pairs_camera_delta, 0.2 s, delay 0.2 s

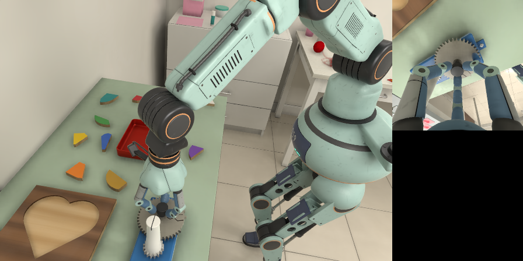R -76 169 631, -10 78 62, 93 -15 34, 25, tips 0 -21 146, 18 9 147, -18 10 147. Base. Camera 606, 9 -78 -62

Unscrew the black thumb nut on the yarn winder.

position x=+1 y=-9 z=-4 rotation rx=-3.8 ry=+29.6 rz=+23.1 grip=+6 thumb thumb_x=+0 thumb_y=-2 thumb_z=+0 index index_x=+4 index_y=+2 index_z=+0 middle middle_x=-3 middle_y=+2 middle_z=+0
